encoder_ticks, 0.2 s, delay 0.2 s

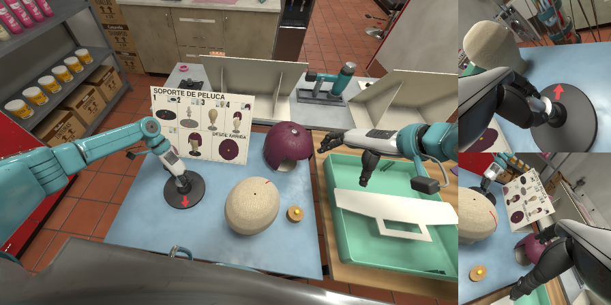R joints 41 64 -39 129 69 -68 9, 400 -216 326, 0 0 -100, 71 70 0, 96, tips 15 -12 123, 21 106 124, 4 106 125. L joints 47 42 -66 69 99 -74 -102, 402 252 90, 0 1 -100, 43 90 1, 30, tips 15 -24 124, 21 -69 126, 4 -69 126. Torso joints 404. Base. Head 10 54. Camera 111 13 711, 58 10 -81, 17 -98 0
2517,2771,1607,3516,2832,1278,2154,96,15,-12,123,21,106,124,4,106,125,2582,2524,1297,2832,3179,1204,884,30,15,-24,124,21,-69,126,4,-69,126,404,0,0,2048,2163,2662

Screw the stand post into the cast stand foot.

2519,2771,1608,3516,2833,1275,2154,96,15,-12,123,21,106,124,4,106,125,2455,2677,1322,3084,3055,1593,1450,30,15,-25,124,21,-69,125,4,-69,126,403,0,0,2048,2163,2662
